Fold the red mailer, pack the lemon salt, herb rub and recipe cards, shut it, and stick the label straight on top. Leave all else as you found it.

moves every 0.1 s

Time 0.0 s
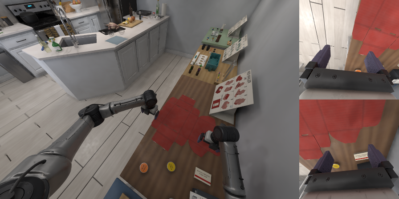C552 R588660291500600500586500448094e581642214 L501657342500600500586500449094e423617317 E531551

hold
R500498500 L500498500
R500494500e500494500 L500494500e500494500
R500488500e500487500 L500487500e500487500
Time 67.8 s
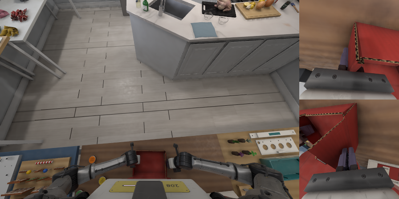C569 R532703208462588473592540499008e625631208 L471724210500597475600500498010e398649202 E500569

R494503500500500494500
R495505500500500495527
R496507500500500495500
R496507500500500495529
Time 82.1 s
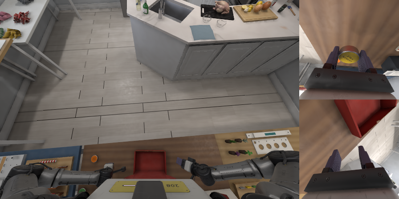C569 R553700213453587518419450530050e638612224 L430715202483599500499500400052e369626211 E500569

L539488536
L546492521
L554496507e537533509
L558499497e544536505
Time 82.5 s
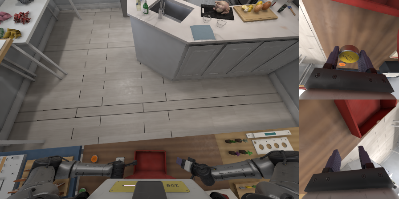C569 R553701213453587518419450530050e638612224 L450712209483599500499500400052e380636217 E500569

L559500496e548535502
L558500495e550533499
L558501495e551529499
L551508496
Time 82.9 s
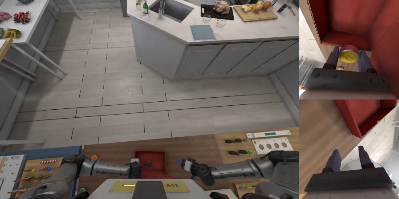C569 R553700213453587518419450530050e638612224 L474713207483598500499500400052e400650217 E500569

L540519497
L522536498
L508547499
L500542500
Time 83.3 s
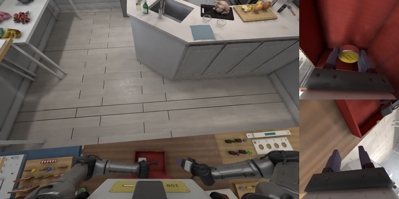C569 R553700213453587518419450530050e638612224 L482728206482598500499500400052e413655215 E500569

L499530500
L500518500
L499511500
L499505500
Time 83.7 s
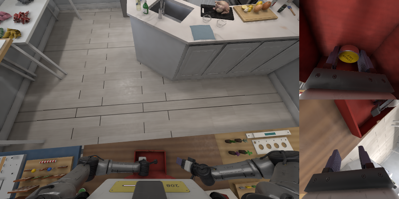C569 R553700213453587518419450530050e638612224 L482735206483599500499500400052e416656214 E500569

L500502500
hold
hold
L500501500500500500512
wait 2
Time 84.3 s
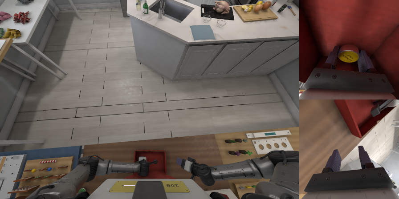C569 R553701213453587518419450530050e638612224 L482735206483598501499501400058e416656214 E500569

hold
hold
hold
L500492500499500500517
L500477500
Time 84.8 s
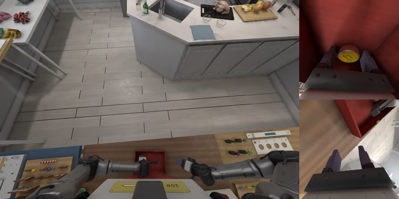C569 R553700213453587518419450530050e638612224 L482734206483598500499500400073e416656214 E500569

L498461501500500500500e486495506
L494450501e482493507
L483453502
L466468502
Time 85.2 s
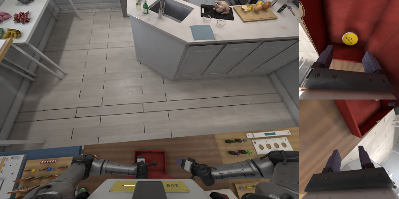C569 R553701213453587518419450530050e638612224 L480717206483599500499500400081e408653216 E500569

L450484504
L439494505
L435498505
L434500504e447462502
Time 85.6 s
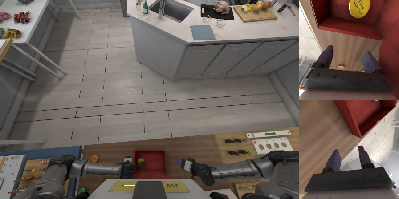C569 R553701213453587518419450530050e638612224 L457712208483599500499500400081e387642216 E500569

L436501499
L439503491
L443506478
L447508467
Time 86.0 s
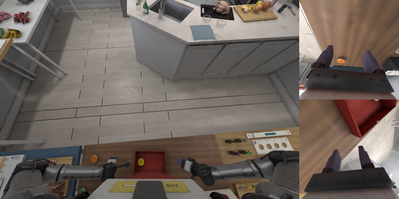C569 R553700213453587518419450530050e638612224 L431713205483599500499500400081e369626214 E500569

L450509460
L451509458
L451510458
L451510458e489482487
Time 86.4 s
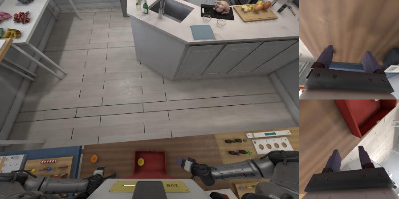C569 R553700213453587518419450530050e638612224 L410717188483599500499500400081e362616206 E500569

L451509457e492485488
L451509457e494488487
L450509457
L451510458
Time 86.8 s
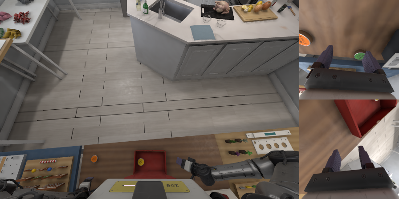C569 R553701213453587518419450530050e638612224 L390721170483599500499500400081e359611200 E500569

L458508464
L469505473
L482503484
hold
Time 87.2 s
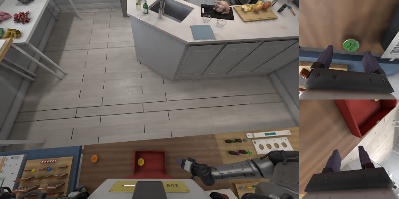C569 R553700213453587518419450530050e638612224 L376724159483599500499500400081e359610195 E500569

hold
hold
hold
L500507500
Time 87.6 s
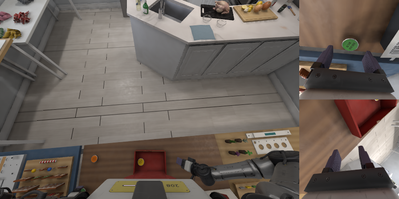C569 R553700213453587518419450530050e638612224 L376724158483598500499500400081e359610195 E500569

L499516500
L500524499
L499526499
L500522499
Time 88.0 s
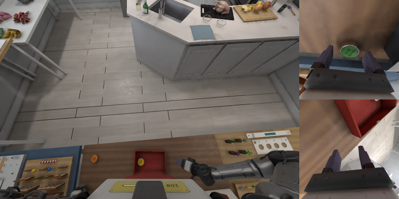C569 R553700213453587518419450530050e638612224 L375733158483599500499500400081e363616194 E500569

L499514499
L500507499
hold
hold
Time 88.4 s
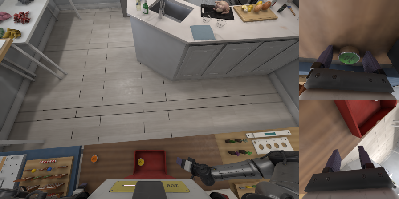C569 R553700213453587518419450530050e638612224 L375737158483599500499500400081e365619193 E500569

L499499500500500500465
hold
L500500500
hold
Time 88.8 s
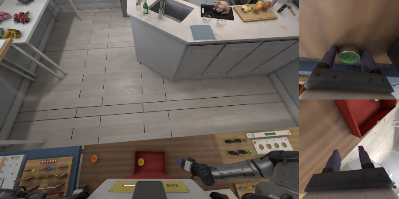C569 R553701213453587518419450530050e638612224 L375737158483599500499500400064e365619193 E500569

hold
hold
hold
hold
L500500500500500500493
L500500500500500500504
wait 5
L500484500e492490506
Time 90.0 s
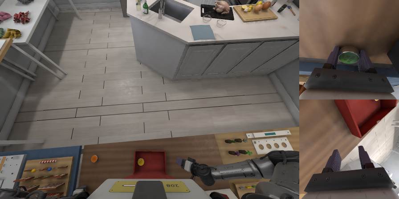C569 R553700213453587518419450530050e638612224 L375737158483599500499500400052e365619193 E500569

L500467500
L498451501
L502447503
L515457513
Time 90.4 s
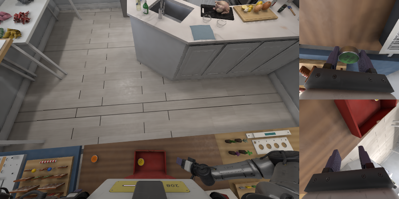C569 R553701213453587518419450530050e638612224 L375719158482598500499499400052e357606196 E500569

L529474525
L542490536
L547497540
L549500542
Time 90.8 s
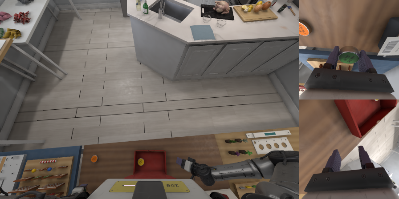C569 R553701213453587518419450530050e638612224 L390712171483598500499500400052e355603200 E500569

L549500542e509521514
L549500542
R500500500 L549500542
L548500542
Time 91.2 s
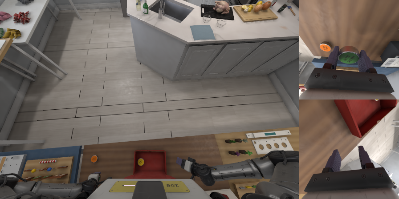C569 R553700213453587518419450530050e638612224 L411712188483598500499500400052e360613206 E500569

L548501542
L549501542
L550500539e527533521
L553500529
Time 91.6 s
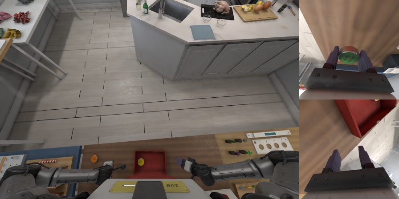C569 R553700213453587518419450530050e638612224 L431712205483599500499500400052e369625213 E500569

L557500518
L561500507
L563500503
L564500500e553536505
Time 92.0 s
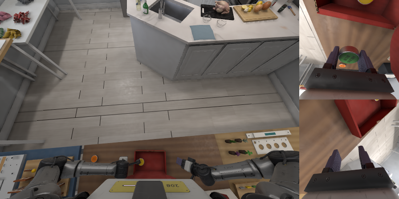C569 R553701213453587518419450530050e638612224 L456712210483598500499500400052e386641216 E500569

L564500500
L564499501
L563500500
L558506500
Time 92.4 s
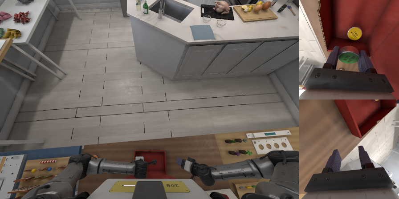C569 R553701213453587518419450530050e638612224 L482712210483598500499500400052e410654217 E500569

L549515500
L529534500
L511548500e522504500
L500546500
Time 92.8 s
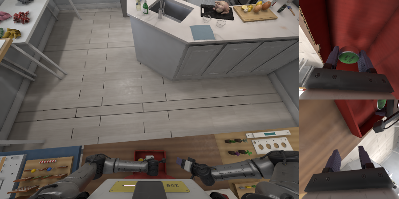C569 R553701213453587518419450530050e638612224 L496725210482598500499500400052e426658216 E500569

L499532500
L499520499
L500512499
L500506500
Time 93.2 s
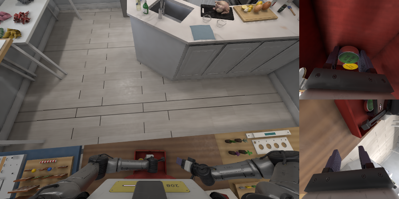C569 R553701213453587518419450530050e638612224 L496735210483598500499500400052e429658215 E500569

hold
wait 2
L499500500500500500512
hold
hold
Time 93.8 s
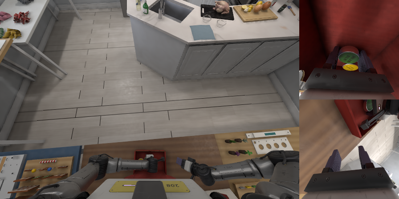C569 R553701213453587518419450530050e638612224 L496736210483599500499500400056e429658215 E500569

hold
hold
hold
L500491500500500500521
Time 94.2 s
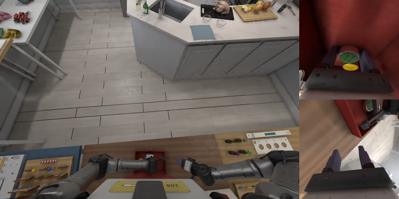C569 R553701213453587518419450530050e638612224 L496736210483599500499500400068e429658215 E500569

L500476500
L499462501500501500500
L496451501
L484454500500504500500
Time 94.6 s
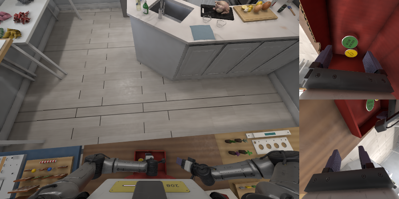C569 R553701213453587518419450530050e638612224 L495719210484599500498500400085e424657216 E500569

L468467500500509500500e465491512
L452483500500514500500
L441494501499517500500
L436499500499519500500
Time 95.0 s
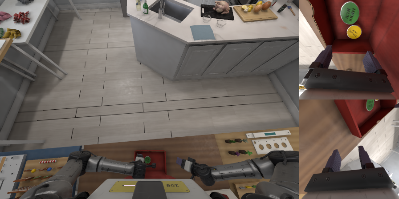C569 R553700213453587518419450530050e638612224 L475712210484599503477499403085e406652221 E500569

L435501500499519500500
L435500501499519500500
L436500500499519499500e449461508
L441500494500519499500e456463504
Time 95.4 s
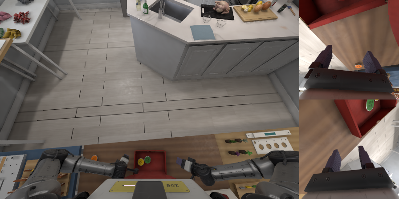C569 R553701213453587518419450530050e638612224 L448712210487599506451499413085e383638225 E500569

L451501484500519499500
L465502468499519500500
L480503452499519500500
L490503442499519499500
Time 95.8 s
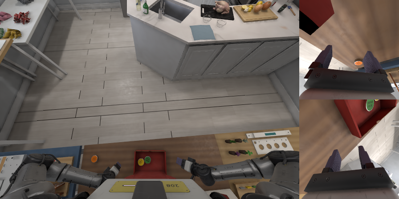C569 R553700213453587518419450530050e638612224 L435713195489599509429499430085e373629221 E500569

L495503437499518499500e506510478
L495503436499518499500e508511474
L496503436500519499500e507509465
L495503435499519499500e505505457
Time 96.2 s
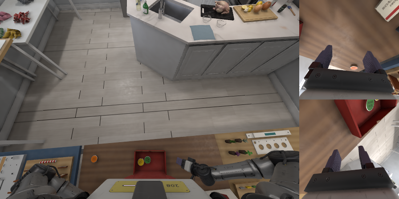C569 R553700213453587518419450530050e638612224 L433714169494599510413500451085e375633209 E500569

L495503435499519500500e507505459
L495503437499519500500e511505462
L495503437499519499500e512503461
L496502444499516499500
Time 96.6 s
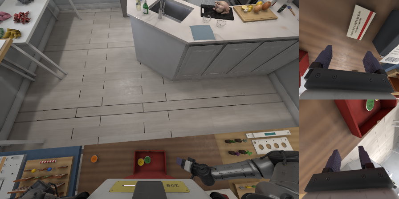C569 R553701213453587518419450530050e638612224 L430716142497599510403500477085e379635192 E500569

L496501459500511500500
L498501478500507500500
L499500491
hold
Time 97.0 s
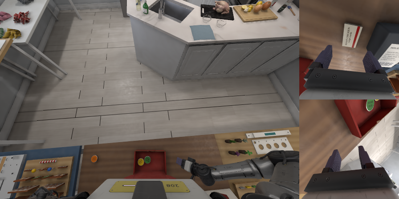C569 R553701213453587518419450530050e638612224 L430716133498599511401500486085e383636185 E500569

L500500500
hold
L501504499500500500507
L501510495
L502519493
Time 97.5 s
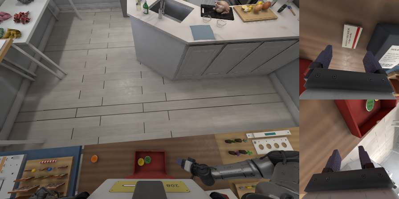C569 R553701213453587518419450530050e638612224 L430718133498599510401500485085e384637185 E500569

L502528495
L500534499
L500535501
L500530501
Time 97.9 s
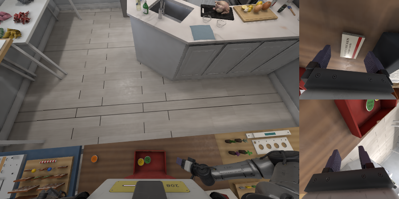C569 R553701213453587518419450530050e638612224 L430731132498599511401500485092e391641183 E500569

L500522500e514509500
L500513500
hold
hold
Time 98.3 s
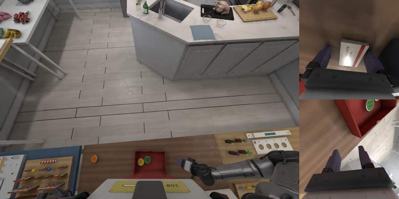C569 R553701213453587518419450530050e638612224 L430737132499599510401500485092e395644182 E500569

hold
L499500500500501500460
L500500500500501500460
L500500500500500500460
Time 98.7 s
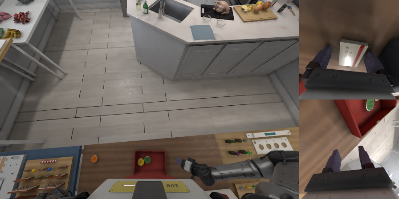C569 R553701213453587518419450530050e638612224 L430737131499599510401500486092e395644182 E500569

hold
L500500500500500500463
hold
hold
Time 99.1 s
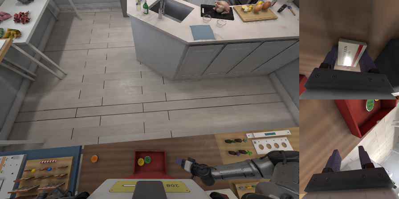C569 R553701213453587518419450530050e638612224 L430737132499599510401500486058e395644182 E500569

hold
hold
hold
L500500500500500500493
L500500500500500500504
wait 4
L500485500
L500469500
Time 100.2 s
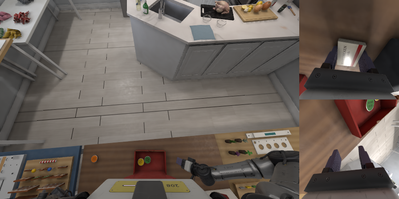C569 R553701213453587518419450530050e638612224 L430735132499599510401500486057e393643183 E500569

L499453500
L500448503e473483507
L501455516
L503470531e475483515
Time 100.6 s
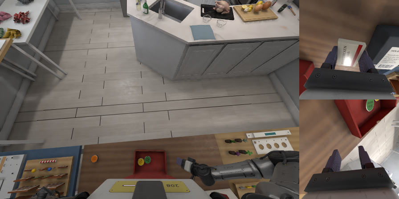C569 R553700213453587518419450530050e638612224 L430716134498600510401500486057e383636186 E500569

L504486547500501499500e476483518
L505496557500502499500
L505500562501502499500
L506500562501502499500
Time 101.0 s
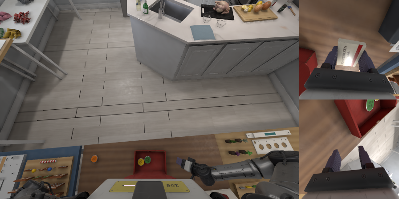C569 R553701213453587518419450530050e638612224 L432712156499600510401501488057e374631196 E500569

L505500560500502499500
L505500561500502499500e491493533
L505500561501502499500e493493533
L505500561e494492532
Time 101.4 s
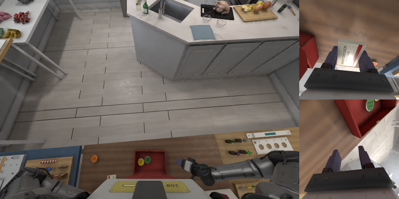C569 R553701213453587518419450530050e638612224 L435712181501599510400502491057e370627209 E500569

L505500560500501499500
L506500559500502499500
L514500551500502499500
L525500539500502499500
